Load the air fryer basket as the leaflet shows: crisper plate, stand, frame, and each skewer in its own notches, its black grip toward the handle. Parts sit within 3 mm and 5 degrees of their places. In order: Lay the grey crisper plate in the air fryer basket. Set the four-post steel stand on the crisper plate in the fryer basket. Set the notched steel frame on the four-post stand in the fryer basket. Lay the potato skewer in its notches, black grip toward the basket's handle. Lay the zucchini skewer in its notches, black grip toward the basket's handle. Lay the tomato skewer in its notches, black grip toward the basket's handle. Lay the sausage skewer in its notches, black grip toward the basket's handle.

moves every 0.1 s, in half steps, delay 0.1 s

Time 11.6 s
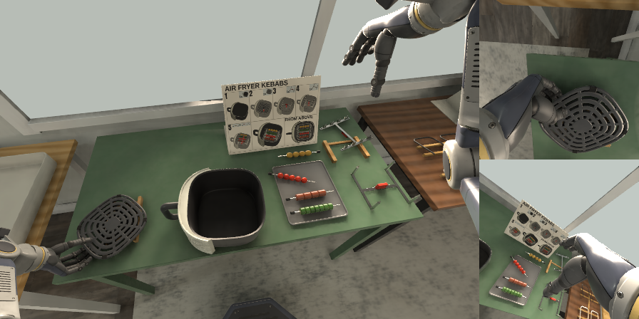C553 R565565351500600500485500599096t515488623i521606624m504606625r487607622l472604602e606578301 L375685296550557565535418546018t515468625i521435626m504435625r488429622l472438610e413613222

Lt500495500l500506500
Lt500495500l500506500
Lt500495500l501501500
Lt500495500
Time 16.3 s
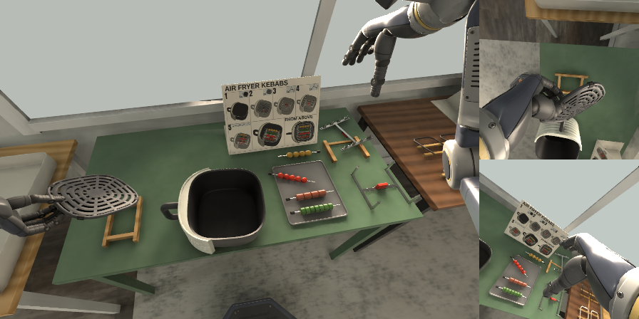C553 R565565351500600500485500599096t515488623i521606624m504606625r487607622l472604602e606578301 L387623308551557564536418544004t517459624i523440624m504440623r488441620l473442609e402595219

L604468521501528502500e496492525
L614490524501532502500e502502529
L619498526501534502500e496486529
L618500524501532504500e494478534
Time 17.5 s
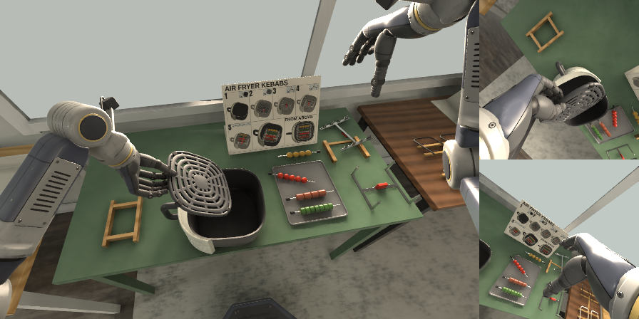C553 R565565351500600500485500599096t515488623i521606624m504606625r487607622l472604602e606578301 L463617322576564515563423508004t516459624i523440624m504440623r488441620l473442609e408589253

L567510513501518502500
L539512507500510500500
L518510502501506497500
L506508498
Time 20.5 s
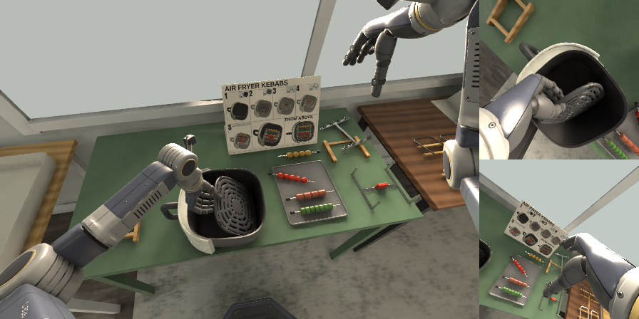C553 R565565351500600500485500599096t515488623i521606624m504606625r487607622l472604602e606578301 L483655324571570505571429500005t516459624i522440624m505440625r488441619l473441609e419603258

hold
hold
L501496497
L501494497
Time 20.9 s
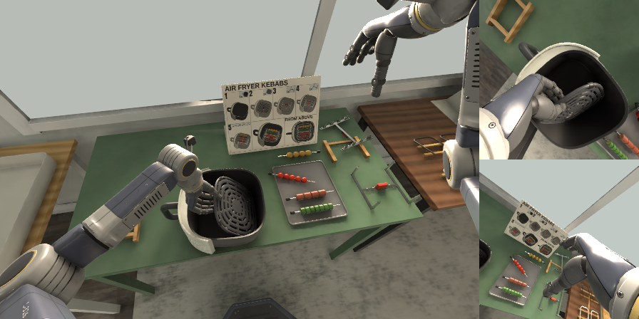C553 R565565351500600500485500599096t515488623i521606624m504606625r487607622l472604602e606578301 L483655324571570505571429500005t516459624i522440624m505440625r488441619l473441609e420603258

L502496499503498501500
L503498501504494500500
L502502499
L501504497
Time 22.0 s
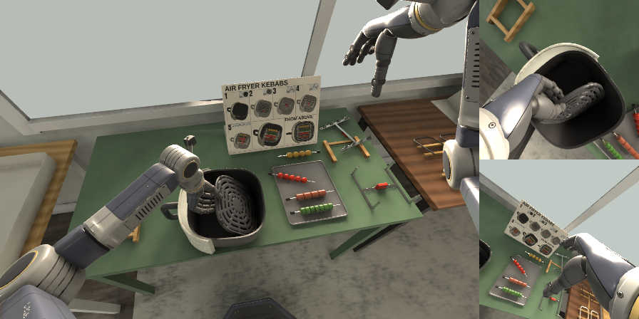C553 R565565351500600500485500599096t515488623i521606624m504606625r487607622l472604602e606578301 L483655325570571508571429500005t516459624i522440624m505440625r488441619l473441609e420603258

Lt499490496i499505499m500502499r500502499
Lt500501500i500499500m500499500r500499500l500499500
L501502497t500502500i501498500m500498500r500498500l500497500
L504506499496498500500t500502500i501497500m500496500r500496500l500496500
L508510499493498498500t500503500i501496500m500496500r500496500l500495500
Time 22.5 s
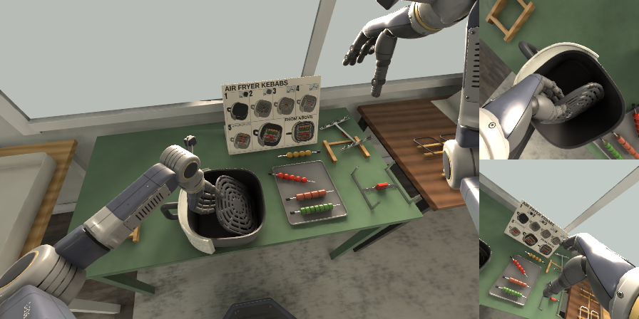C553 R565565351500600500485500599096t515488623i521606624m504606625r487607622l472604602e606578301 L483656325570571508571429502010t516462624i523437624m505437624r488439619l473439609e420603259

L508510499494498500500t500515500i500487500m500489500r500488502l500490500
L506508500496498500500i499485500r500488502l500490500
L504504499t499511500i498491501m499493501l499492500
L503502497498500501500i499499501m499497501
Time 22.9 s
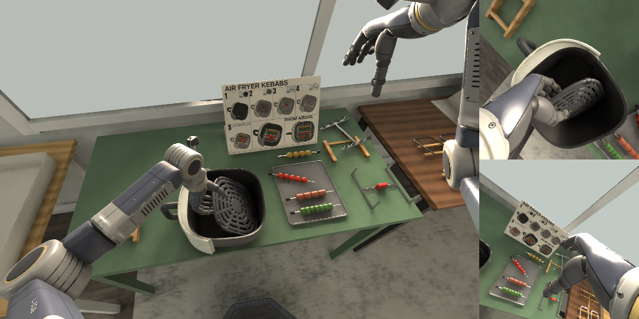C553 R565565351500600500485500599096t515488623i521606624m504606625r487607622l472604602e606578301 L485657325571571506570429505038t515477624i522422625m504425625r488425621l473427609e422604260

L501502497i499505500r500501500
Li500506500r500503500
hold
Li500504500m500502500
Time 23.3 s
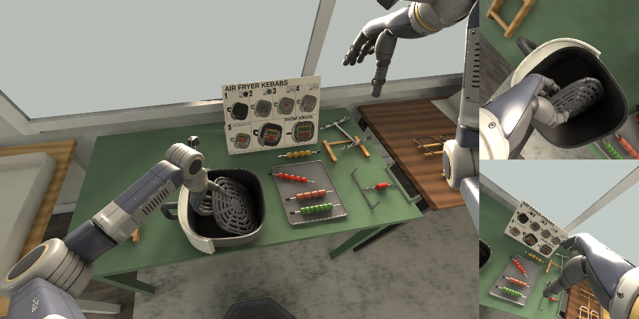C553 R565565351500600500485500599096t515488623i521606624m504606625r487607622l472604602e606578301 L485657325570571506571429506037t515478624i521427626m504425626r488428621l472426609e422604261

Lm500504500
Lt500509500i500492500m500490500r500491500l500492500
Lt500525500i500481500m500483501r500482501l503493500
Lt502527500i500481500m501481502r500482501l502484497
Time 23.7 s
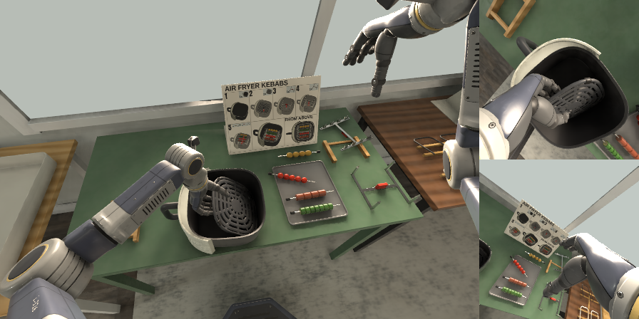C553 R565565351500600500485500599096t515488623i521606624m504606625r487607622l472604602e606578301 L485657325570571506571430506056t515488625i521418626m504417626r488419622l473420609e422604261

Lt502527497i501481498m501481500r499482499l499484496
Lt503524494i502482496m500481498r499482497l498485495
Lt501521492i502482495m500481497r499482496l496486494
Lt500517492i501485495m500482496r499485496l495486493
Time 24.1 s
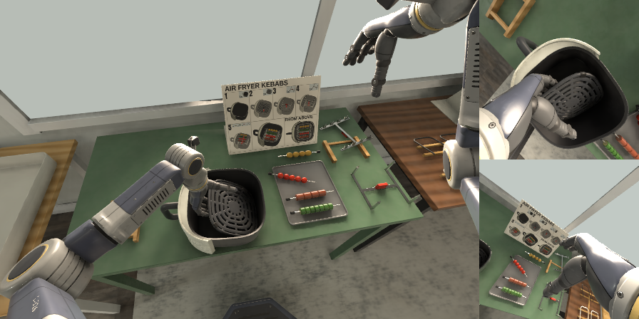C553 R565565351500600500485500599096t515488623i521606624m504606625r487607622l472604602e606578301 L485657325570571506571429506096t518524618i523391621m504389625r487392619l471397602e422604261

Li501490497m500487497r499490497l494487492
Li500492497m500491498r500493498l495488491
Li500493497r500494499l498492494
Li500492496m500498499r500495499l500497498
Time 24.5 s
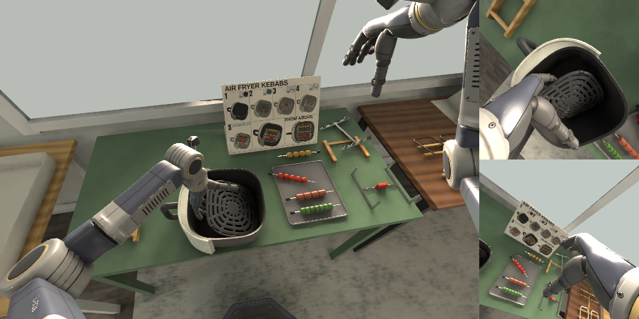C553 R565565351500600500485500599096t515488623i521606624m504606625r487607622l472604602e606578301 L485657325570571506571429506096t517528616i524379617m504377622r486382616l465383593e422604261

Li501492495r500496499
hold
Li501499499r500499500
Li500504503r499499500
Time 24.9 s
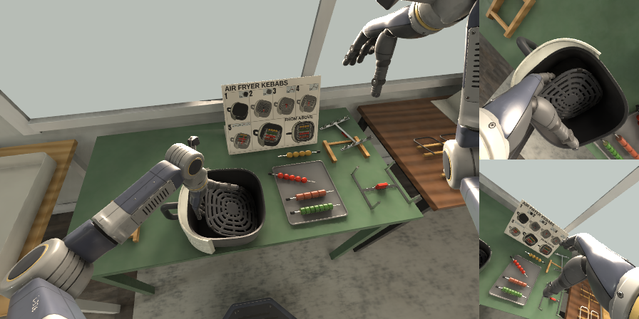C553 R565565351500600500485500599096t515488623i521606624m504606625r487607622l472604602e606578301 L485657325570571506571429506096t517528616i525372612m504377622r486377615l466383593e422604261

Li500505503r499500501
L499506496i499504503r499502501
L497512497i499506504
L497520497499500503500i499507504r500501500
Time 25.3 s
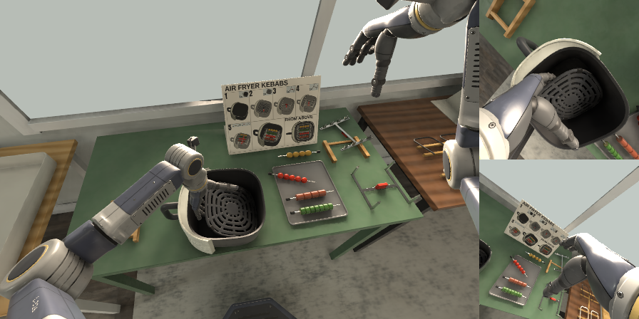C553 R565565351500600500485500599096t515488623i521606624m504606625r487607622l472604602e606578301 L484659325570571506571430506096t517529616i524376615m504377622r485378616l466383593e422604260

L497526497500500506500i499509505r501500499
L497528497499500509500i498508505
L499528498500500511500e507494514
L501530497499500513500i500502501e509492518
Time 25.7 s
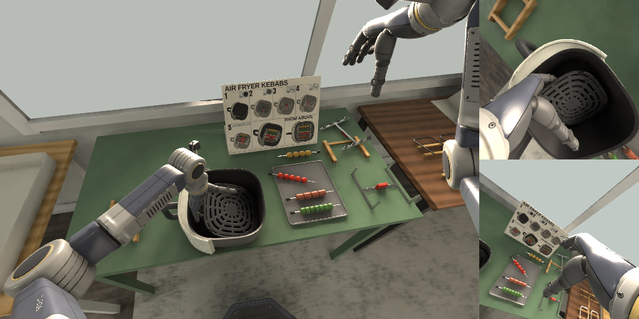C553 R565565351500600500485500599096t515488623i521606624m504606625r487607622l472604602e606578301 L482665325564577506576436506096t517529616i523380617m504377622r486378615l466383593e423604261

L504530499499500513500i501500500e514494520
L506528498499500513500i502497498
L503528497499500513500i502496498
L501528497499500513500
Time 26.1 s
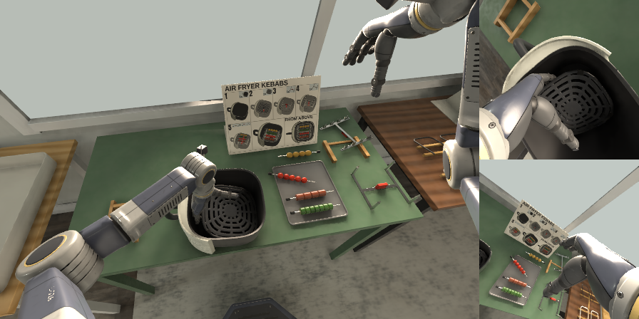C553 R565565351500600500485500599096t515488623i521606624m504606625r487607622l472604602e606578301 L482671325557582504582443507096t517529616i525375614m504377622r486378615l466383593e427604265

L502526499500500513500i500501500
L501524497500500513500i498504503r500500501
L501524497500500511500i497507504
L504524499499500509500
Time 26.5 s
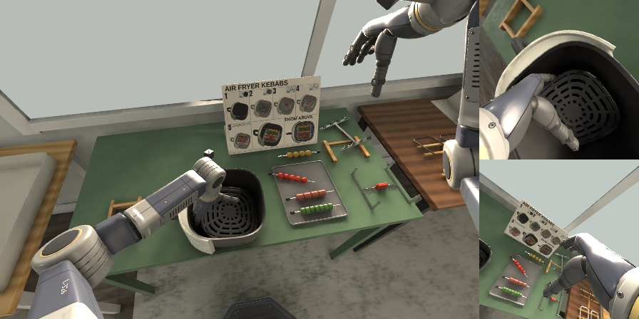C553 R565565351500600500485500599096t515488623i521606624m504606625r487607622l472604602e606578301 L482677325548588504588452507096t517529616i524377615m504377622r486378616l466383593e430605267

L504522499499500509500i498507504
L503520497499500509500i499507504m499499500
L503518497499500509500i500508505m499498500
L503518497499500509500i501508505
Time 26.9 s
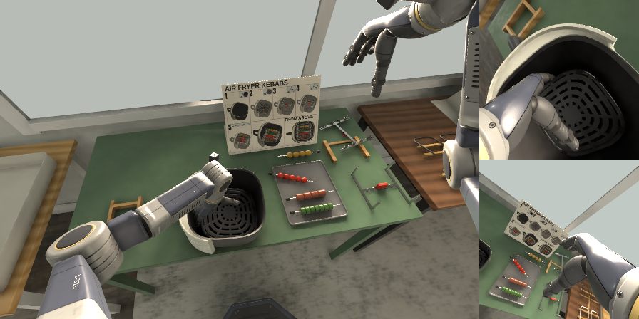C553 R565565351500600500485500599096t515488623i521606624m504606625r487607622l472604602e606578301 L482680325542591504591458507096t517529616i523377615m504377622r486378616l466383593e434605270

L505516496499500509500i502508505m500498499
L507514497500500511500i502509505m500498498e518492519
L507512497499500513500i501508504m500497497
L507512497499502513500i500505503m500496496
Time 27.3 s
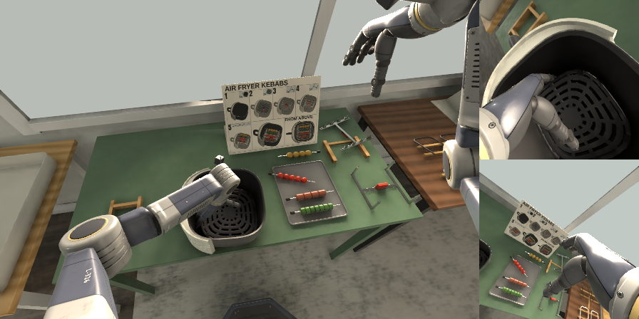C553 R565565351500600500485500599096t515488623i521606624m504606625r487607622l472604602e606578301 L482683325532595503594467508096t517529616i526378616m504379623r486378616l466383593e438604273

L506510498499502513500i499500500m499493494
L506510498497500516500i498496497m499489493
L504508499497500516500i497494496m499487494
L501502497499500513500i496493495m499489496
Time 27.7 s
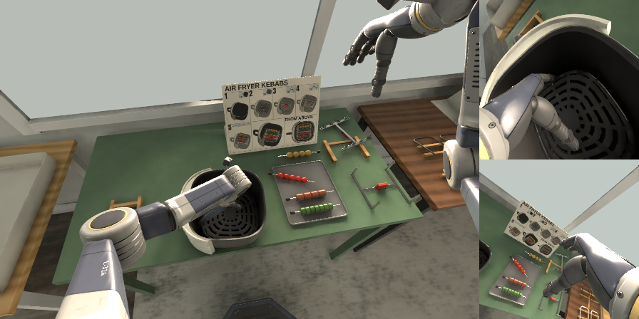C553 R565565351500600500485500599096t515488623i521606624m504606625r487607622l472604602e606578301 L482685325521598502597478508096t517529616i525377615m504377621r486378616l466383593e445604277

L501492497500502511500i496493494m500492497
L511474500500510511500i497496497m501495499
L523460504499522509500i499498498m501498501
L524468508500542504500i502502501m501504503e501470519
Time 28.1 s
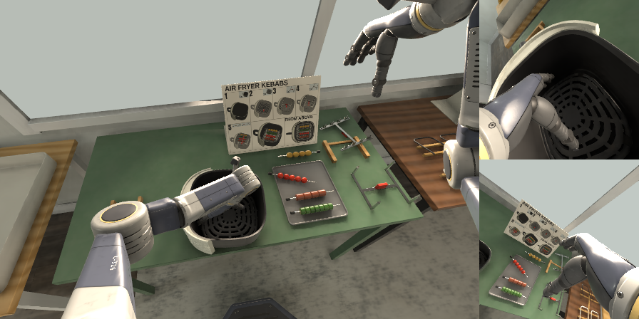C553 R565565351500600500485500599096t515488623i521606624m504606625r487607622l472604602e606578301 L485680326514599500599486499096t517529616i521372612m504370619r486378616l466383593e448602280

L519482510501560502500i502504502m500506502e485468512
L516490509500568500500m500505501e476474505
L514492510500568500500i501499499e473474502
L513492506500568500500e468472501
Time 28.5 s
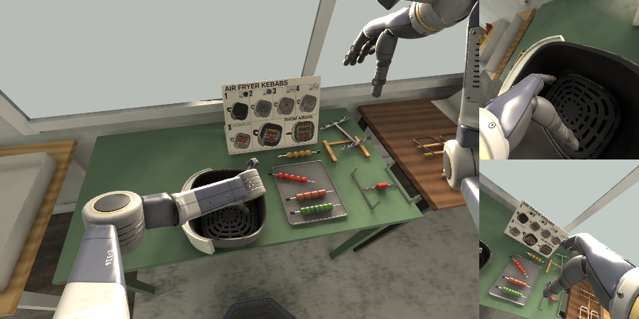C553 R565565351500600500485500599096t515488623i521606624m504606625r487607622l472604602e606578301 L490676328511599492583486447096t517529616i523380617m504376622r486378616l466383593e443596281

L510490503500568500500e465470498
L508490499500568500500e462470495
L507492497501568497500e461468493
L507492495499568498500e460466491
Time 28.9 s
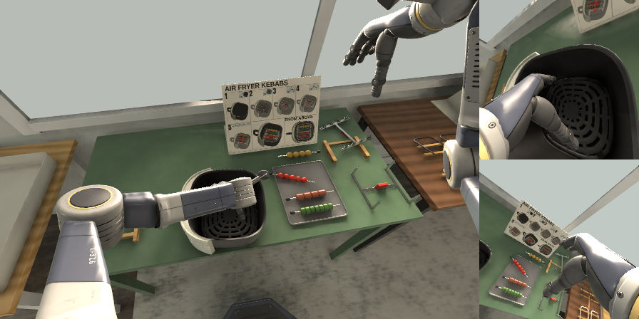C553 R565565351500600500485500599096t515488623i521606624m504606625r487607622l472604602e606578301 L491674328507599488550486415096t517529616i523380617m504376622r486378616l466383593e435590280

L506492493500568500500e465464492
L506492493502568499500e467462491
L504492492500568500500e469460492
L501492491500568500500e474456495
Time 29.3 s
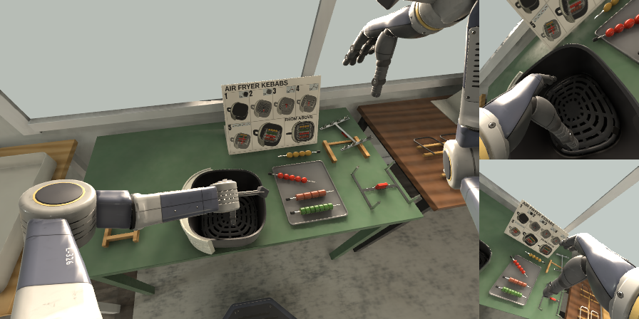C553 R565565351500600500485500599096t515488623i521606624m504606625r487607622l472604602e606578301 L492672327500599486500486401096t517529615i523380617m504376622r486378616l466383593e428582279

L503492490500568500500e480448499
L503492490500568500500e492440507
L501492491499566498500e503430514
L499492492499556498500
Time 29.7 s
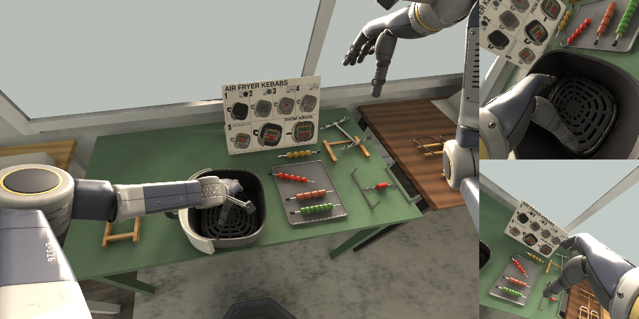C553 R565565351500600500485500599096t515488623i521606624m504606625r487607622l472604602e606578301 L492670325492599488446486417096t517529615i523380617m504376622r486378616l466383593e426570280

L500494494500546500500
L500496496500542500500e507474506
L499494496500544500500e479518484
L499494492500546500500e459558464
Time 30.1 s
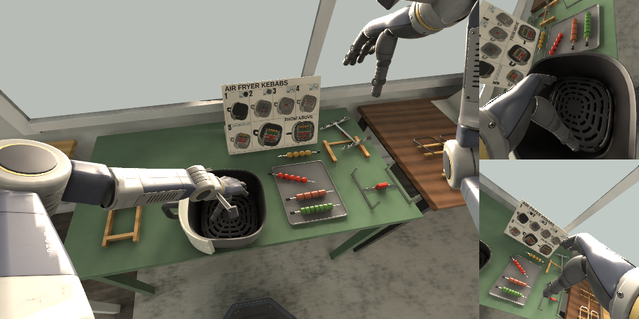C553 R565565351500600500485500599096t515488623i521606624m504606625r487607622l472604602e606578301 L492669325489599491424486437096t517529615i523380617m504376622r486378616l466383593e427566280

L496496489500548500500e465568464
L495494491502554499500e479552474
L496492491502560499500e495540487
L499494492500552500500e502526495
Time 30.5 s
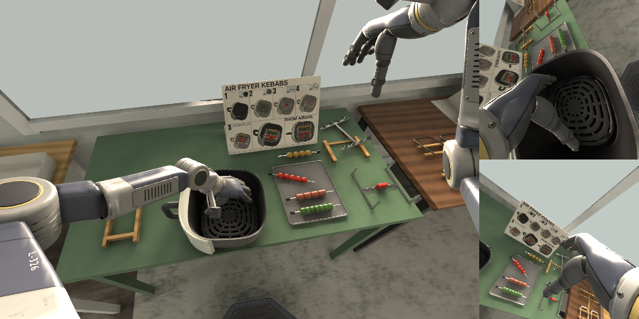C553 R565565351500600500485500599096t515488623i521606624m504606625r487607622l472604602e606578301 L491667323487599496405486472096t517529615i523380617m504376622r486378616l466383593e421578274

L500498494500538500500
L499500496500524500500
L499500498500512500500
L499500498
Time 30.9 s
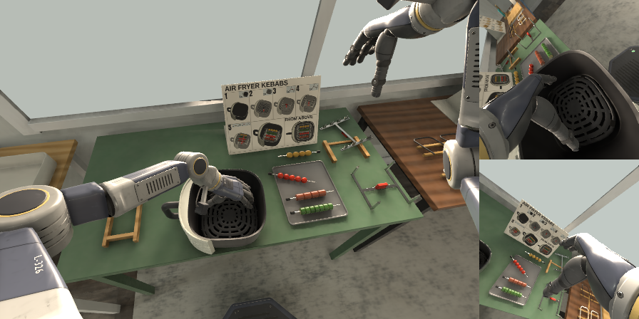C553 R565565351500600500485500599096t515488623i521606624m504606625r487607622l472604602e606578301 L491666323487599499401487492096t517529615i523380617m504376622r486378616l466383593e423582274

hold
hold
hold
hold
L506518498501502502500
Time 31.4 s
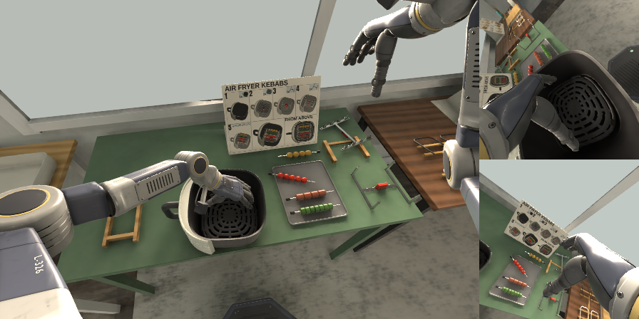C553 R565565351500600500485500599096t515488623i521606624m504606625r487607622l472604602e606578301 L491666323486599499401486492096t517529615i523380617m504376622r486378616l466383593e423581274

L511538496
L521562494500504500500e528532511
L526576496500506500500e539542513
L522570496e535540508
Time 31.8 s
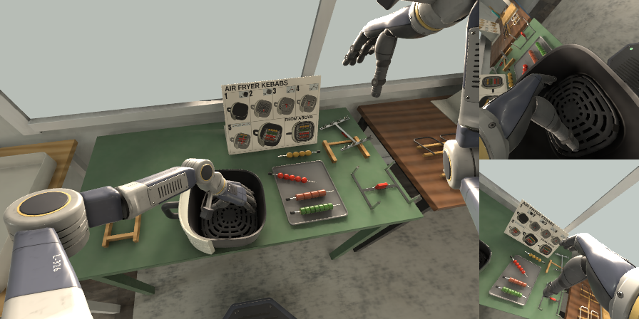C553 R565565351500600500485500599096t515488623i521606624m504606625r487607622l472604602e606578301 L495678322486599499401486495096t517529615i523380617m504376622r486378616l466383593e429589276

L514552497
L506532498
L501516497
L497508497
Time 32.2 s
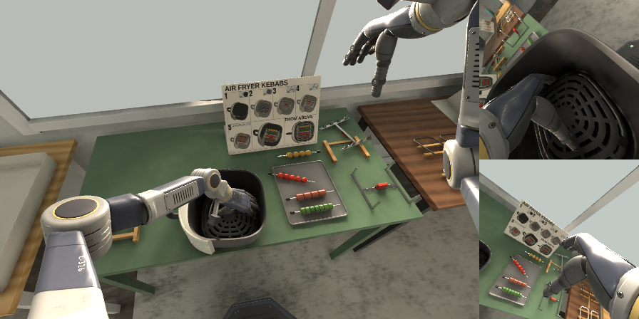C553 R565565351500600500485500599096t515488623i521606624m504606625r487607622l472604602e606578301 L497686322486599499401486495096t517529615i523380617m504376622r486378616l466383593e433594276

hold
L496504500m499501501
L496502500m499502502
Lm499503502
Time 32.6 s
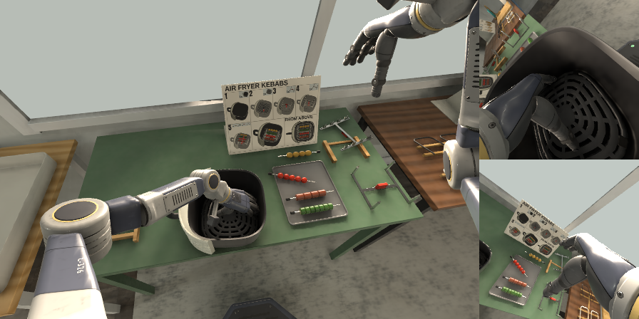C553 R565565351500600500485500599096t515488623i521606624m504606625r487607622l472604602e606578301 L497686322486599500401486495096t517529615i523380617m504375621r486378616l466383593e432595276

L497500497m499505502
Lm499506502
L497500499
L499496498m500504501
